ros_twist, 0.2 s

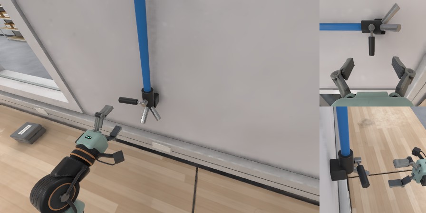R 499 264 1496, 100 -1 0, 0 -4 -100, 96. Base. Camera 278 25 1821, 69 22 -69, 31 -95 0

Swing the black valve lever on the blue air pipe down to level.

twist: {linear: {x: -0.113, y: 0.001, z: 0.004}, angular: {x: 0.00, y: 0.00, z: 0.00}}
gripper: {position: 0.096}
cmd_vel: {linear: {x: 0.000, y: 0.000}, angular: {z: 0.00}}
